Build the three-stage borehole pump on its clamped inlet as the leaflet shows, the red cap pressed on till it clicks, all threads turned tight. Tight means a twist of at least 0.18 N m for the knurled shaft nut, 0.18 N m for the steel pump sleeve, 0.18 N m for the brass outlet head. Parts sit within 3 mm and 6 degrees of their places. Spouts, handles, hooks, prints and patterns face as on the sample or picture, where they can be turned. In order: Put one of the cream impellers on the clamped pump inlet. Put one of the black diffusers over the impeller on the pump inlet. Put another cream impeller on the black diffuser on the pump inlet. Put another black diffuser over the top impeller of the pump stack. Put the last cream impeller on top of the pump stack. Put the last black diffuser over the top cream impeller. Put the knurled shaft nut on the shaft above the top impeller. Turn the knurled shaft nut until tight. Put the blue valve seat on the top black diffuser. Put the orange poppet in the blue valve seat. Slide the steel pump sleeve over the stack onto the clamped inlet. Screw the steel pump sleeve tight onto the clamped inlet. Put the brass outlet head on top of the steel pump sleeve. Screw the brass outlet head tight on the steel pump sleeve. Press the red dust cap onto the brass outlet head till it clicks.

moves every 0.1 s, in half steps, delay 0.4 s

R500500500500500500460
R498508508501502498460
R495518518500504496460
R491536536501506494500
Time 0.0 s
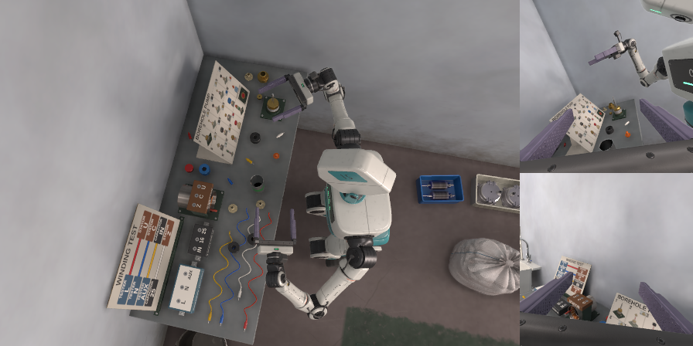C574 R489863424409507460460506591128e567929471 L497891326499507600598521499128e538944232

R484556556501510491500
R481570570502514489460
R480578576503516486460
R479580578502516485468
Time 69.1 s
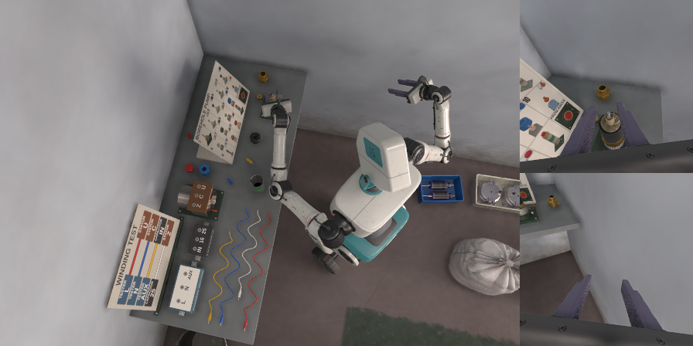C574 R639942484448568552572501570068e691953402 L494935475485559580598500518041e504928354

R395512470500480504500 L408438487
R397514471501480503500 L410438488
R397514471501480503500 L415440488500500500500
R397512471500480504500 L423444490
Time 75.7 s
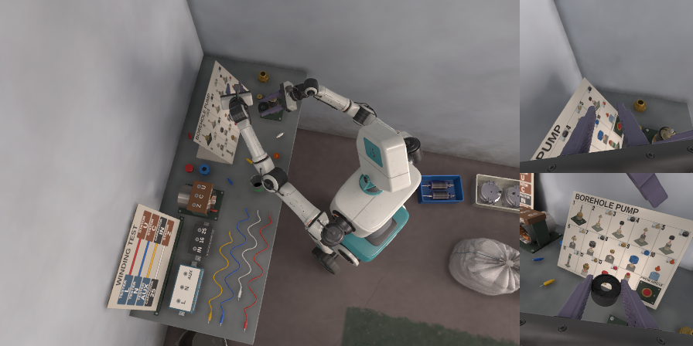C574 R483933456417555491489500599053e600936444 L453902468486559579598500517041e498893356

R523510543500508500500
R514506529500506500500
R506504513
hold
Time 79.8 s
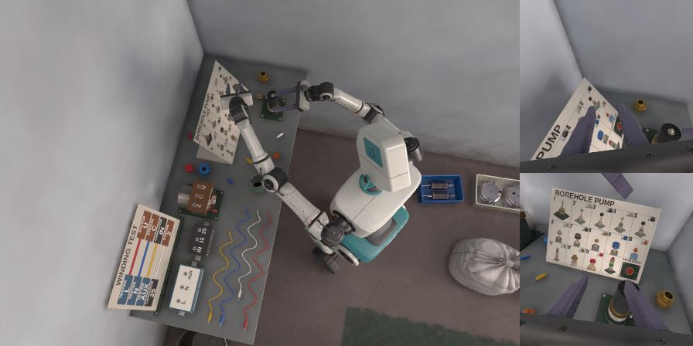C574 R498933459417556508509499600071e612941447 L453902468486559579598500517041e498893356

R497506501
hold
hold
hold
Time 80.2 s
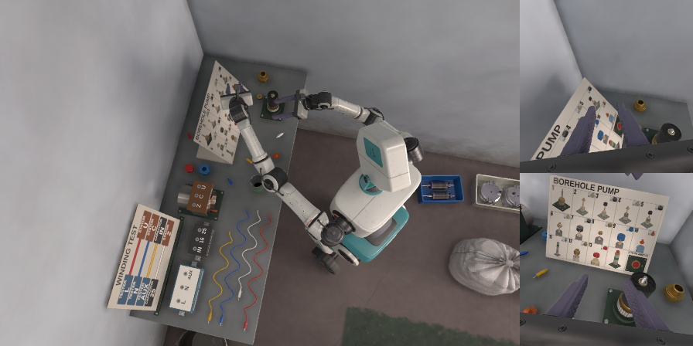C574 R497942456419557510512500599071e614946444 L453902468486559579598500518041e498893356

R500492500e497494498 L500492500e502496504
R500476500e498480496 L500478500e502480504
R500462500e498464499 L502462501e502464501
R500452500e499456502 L501450498e502452501
R500452500e496454502 L500450500e502450501
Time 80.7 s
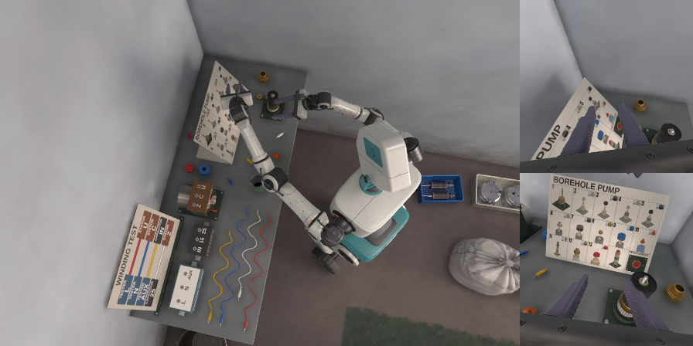C574 R497942456419557510512500599071e614946444 L453902468486559579598500518041e498893356

R502454501e499456502 L500454500e502452501
R500458500e500458500 L500458500e500458500
R500458500e500458500 L500458500e500458500
R500460500e500458500 L498460499e500460500
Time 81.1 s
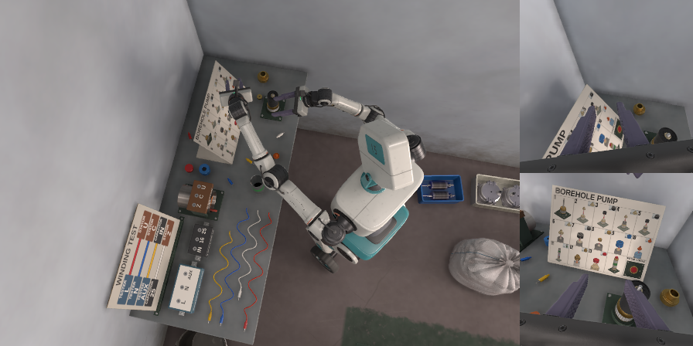C574 R497932456418557510512500599071e613939443 L453892468486559579598500518041e498885356

R500462500e500460500 L500462500e498462499
R500470500e504464498 L500470500e497470498
R500484500e505476496 L498484499e497484498
hold
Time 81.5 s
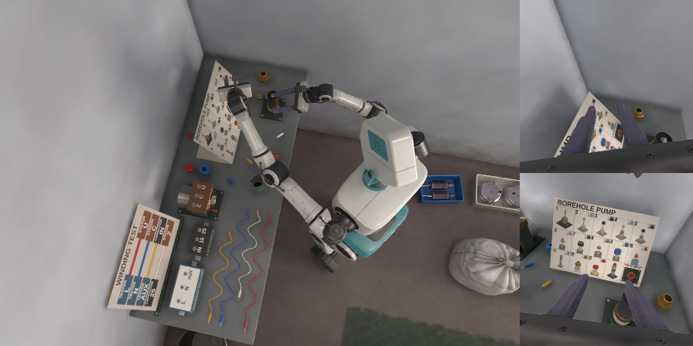C574 R497923456419557510512500599071e613929444 L453883468486559579598500518041e498875356

hold
hold
R500496500
L502498501
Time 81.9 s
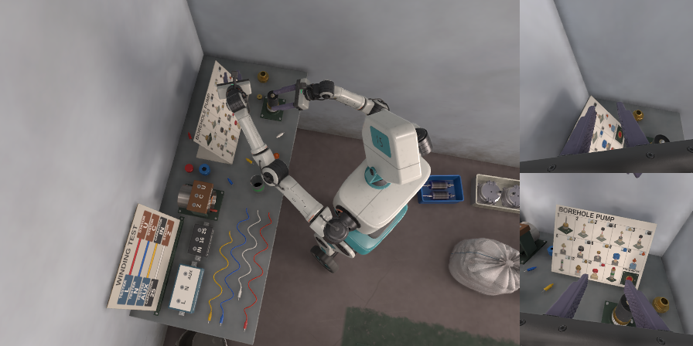C574 R497917456419557510512500599071e613922443 L453877468486559579598500518041e498869356

B504500501
B516500503
B530500505
B543500507
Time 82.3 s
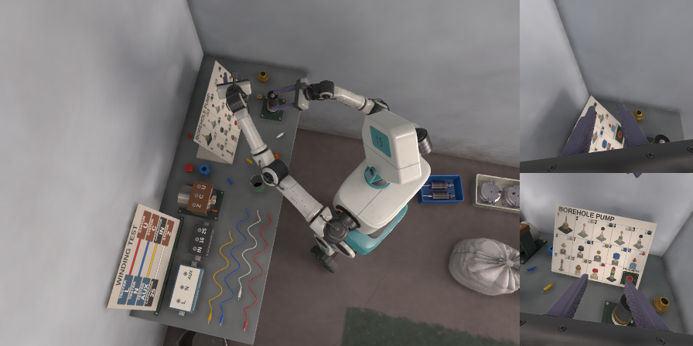C574 R497917456419557510512500599071e613922443 L453877468486559579598500518041e498869356

B552501509
B557501510
B557500510
B552500510
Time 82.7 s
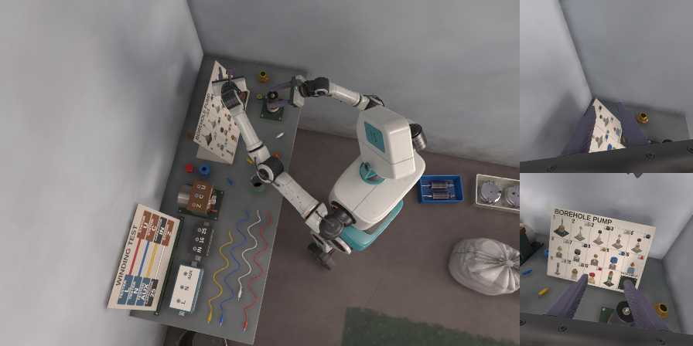C574 R490917461418557509511500599071e608922448 L446877473485559579598500519041e493869360

B543501508
B531501505
B516500503
hold
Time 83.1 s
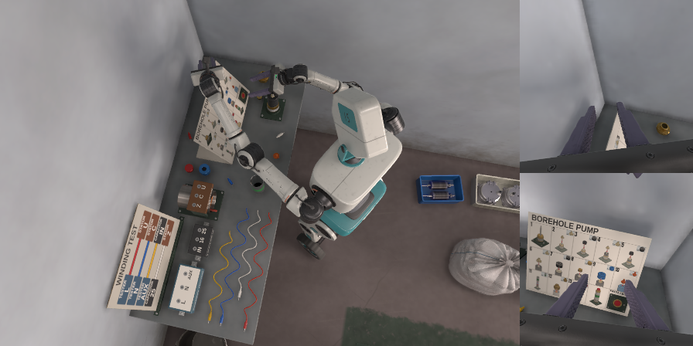C574 R467917475418557507508500600071e587922465 L423878485483559579598500522041e475869373

hold
hold
hold
hold
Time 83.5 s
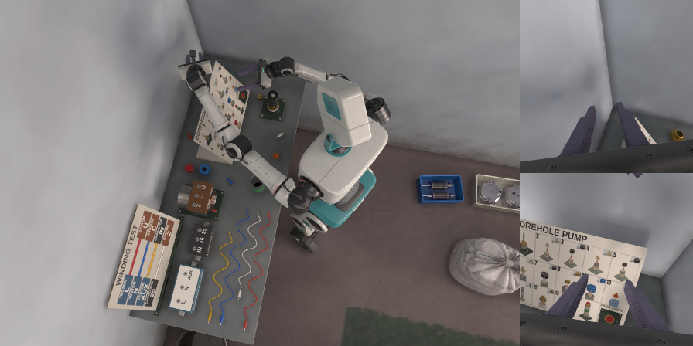C574 R457918481418557505506500600071e574922475 L412878491482559578597500523041e464869381

hold
hold
R503512502499500495472
R509526505499500486500
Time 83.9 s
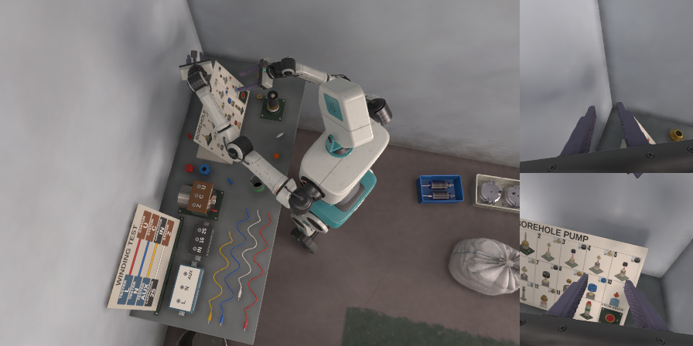C574 R457917480418557505506500600071e574922474 L413877490481559578597500523041e464869381

R516544509500500477500
R523560513499498469500
R526570515498498464500
R528572516499500462500
R528572516499500462500
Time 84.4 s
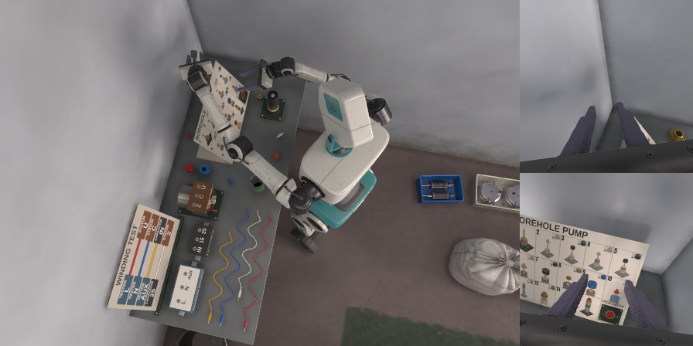C574 R458920481421561505506500600071e574921475 L413877490481559579597500523041e464869381

R529572514497500461500
R530572515497500461500
R530570515499498462500
R529568517499498462500e460482486
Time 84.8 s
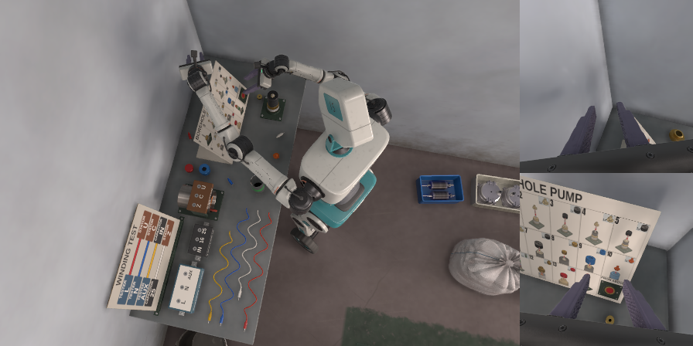C574 R464935484439579504505499600053e571917476 L413877490481559578597500523041e464869381

R528568516499500462500
R529566514499500462500
R527558513498500467500
R521544512501500475500
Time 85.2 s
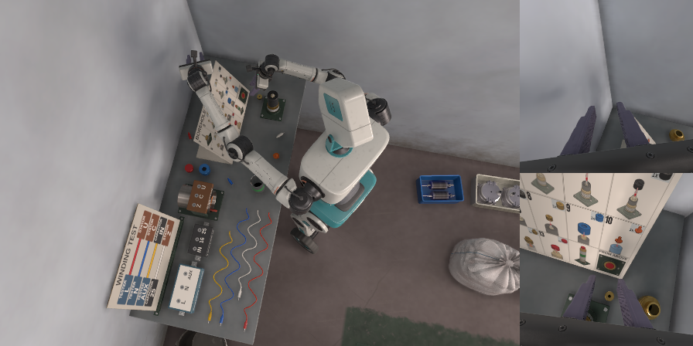C574 R470951487465594502504500600043e564912476 L413877490481559578597500523041e464869381

R514528508500500484500
R507512504500500493500
R502502501
hold
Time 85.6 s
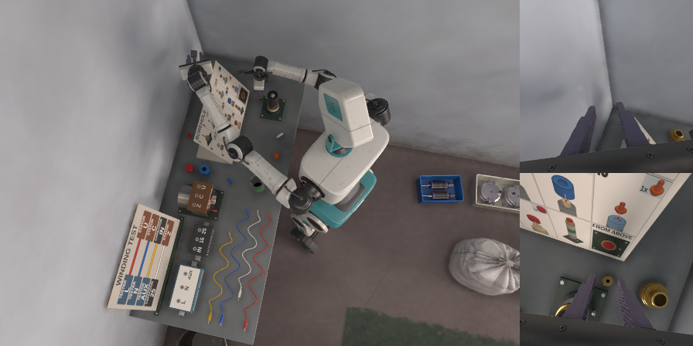C574 R476965490492600500504500600043e554907472 L413877490481559579597500523041e464869381

hold
R500508500
R500516500
R500524500
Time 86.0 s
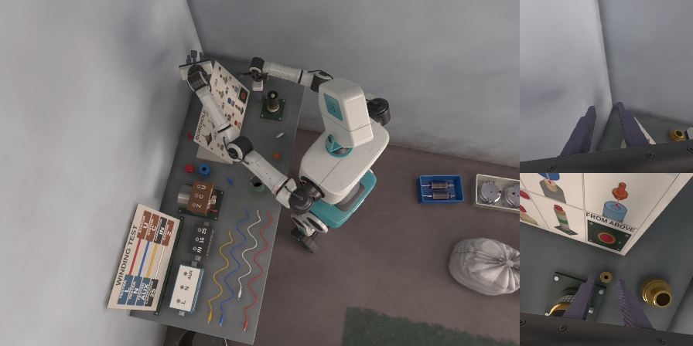C574 R478969492500600500504500600043e550904469 L413877490481559579597500523041e464869381

R497530501
R498532499
R498528499
R500520500
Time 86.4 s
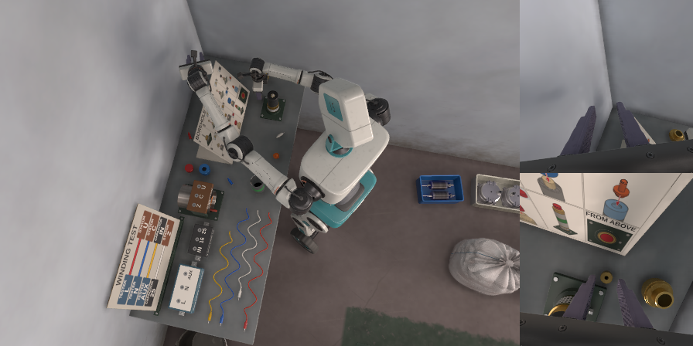C574 R479970491500600500504500600043e550905469 L413877490481559579597500523041e464869381

R500512500
hold
hold
hold
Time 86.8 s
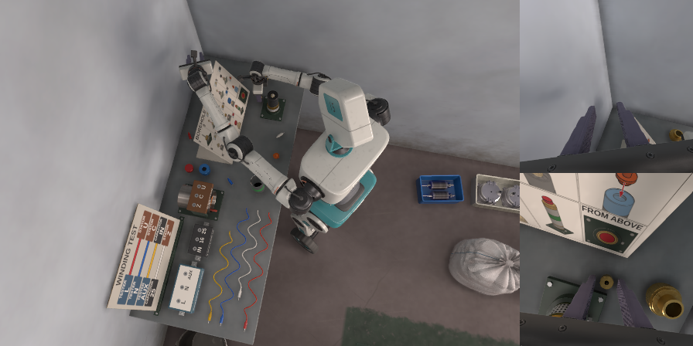C574 R478977491500600500504500600043e549906467 L413877490481559579597500523041e464869381

R499500502501500498460
R499500502501500498460
R498500499500500500460
hold
hold
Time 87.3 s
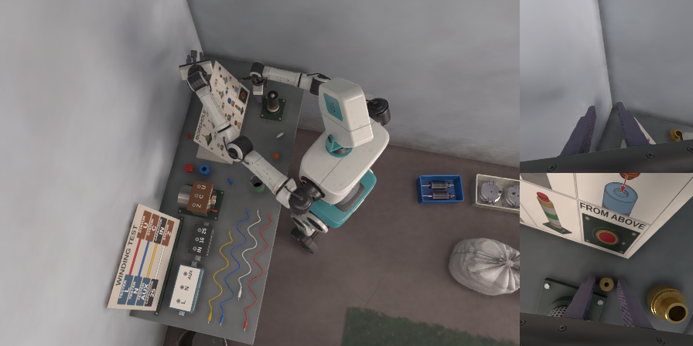C574 R478978491500600500504500600043e549907467 L413877490481559579597500523041e464869381

R500500500500500500473
hold
hold
hold
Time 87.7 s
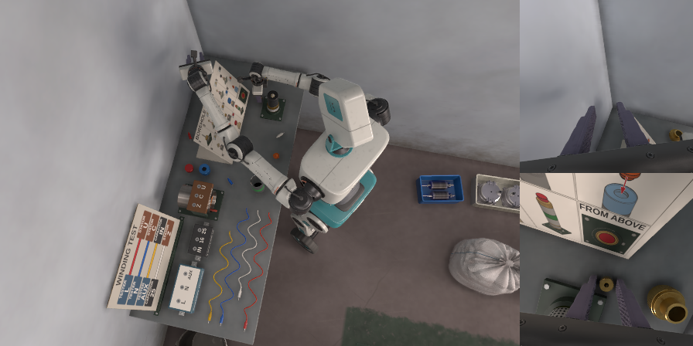C574 R478979491500600500504500600027e549906467 L413877490481559579597500523041e464869381

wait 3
R500490500
R502476501500498500500
R503452499500494500500
R505432496500488500500
R507412492500478500500
R511402488498470499500e509476521
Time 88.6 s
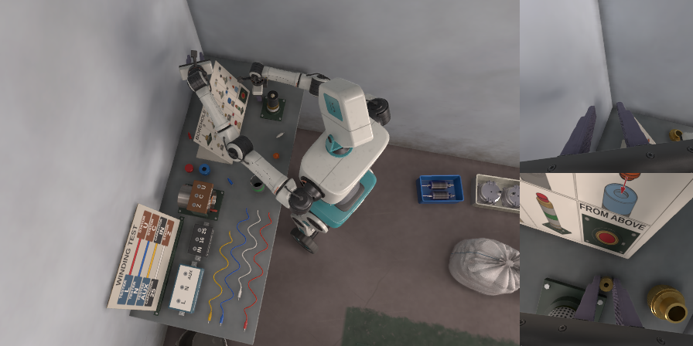C574 R478978491500600500504500600024e549906467 L413877490481559579597500523041e464869381

R514396487498466499500
R514394487500464500500e509456528
R516398484498464499500e511438534
R520410481499464497500e515432534
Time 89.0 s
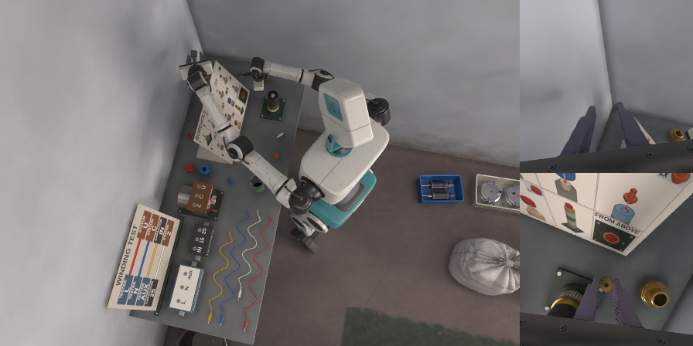C574 R479964491500600501494499600024e552903472 L413877490481559579597500523041e464869381

R529440473498462499500e528452535
R540470463498462499500e538472534
R545494457498466499500e542484531
R545508454498468499500e544488528
